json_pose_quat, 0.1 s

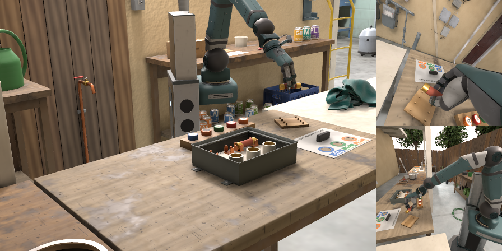R 226 -529 144, 22 -10 -97, 0 -99 10, 16, tips 15 28 124, 21 60 125, 4 60 125. Base. Camera -332 -2075 511, 11 95 -30, 99 -13 -3
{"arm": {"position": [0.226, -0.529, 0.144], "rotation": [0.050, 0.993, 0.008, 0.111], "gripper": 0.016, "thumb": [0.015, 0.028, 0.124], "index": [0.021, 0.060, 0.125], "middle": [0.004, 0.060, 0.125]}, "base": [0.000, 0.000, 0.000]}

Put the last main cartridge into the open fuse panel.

{"arm": {"rotation": [0.050, 0.992, 0.008, 0.111], "gripper": 0.002, "thumb": [0.016, 0.036, 0.122], "index": [0.021, 0.055, 0.123], "middle": [0.004, 0.057, 0.124]}, "base": [-0.005, 0.000, -0.010]}
